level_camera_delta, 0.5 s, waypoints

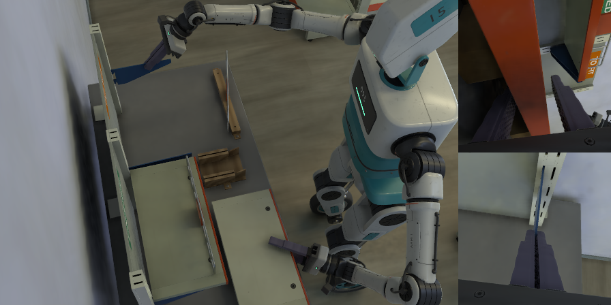R -244 1314 1151, -63 76 -17, -25 0 97, 2. L 166 1491 578, -95 -6 31, 7 -100 2, 49. Base. Camera 2341, 2 85 52, 100 -2 0

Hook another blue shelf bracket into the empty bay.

R488501497500500499498 L501500500 B500500500
